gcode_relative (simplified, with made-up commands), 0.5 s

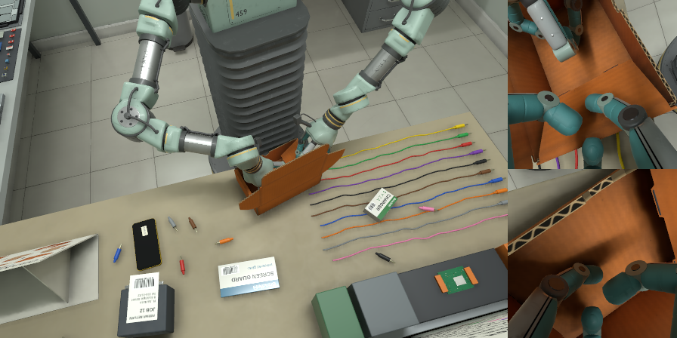R 485 -130 14, 2 30 -95, 81 55 19, 12, tips 0 3 144, 16 10 109, -17 9 108. L 472 -21 67, 5 -61 -79, -100 -9 1, 10, tips 0 0 146, 17 -10 108, -17 -10 109. Base. Camera 926 -297 944, -47 13 -87, 38 92 -7

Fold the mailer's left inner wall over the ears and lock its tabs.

T1 G91 G1 X-0.1 Y-0.5 Z0.0 A0.0 B0.0 C0.0 S30.9
T2 G91 G1 X-0.3 Y3.8 Z-6.5 A10.3 B0.8 C-0.1 S9.9
T2 M100 (thumb) 0.0 -0.9 0.7
T2 M100 (middle) 1.1 0.0 -2.1
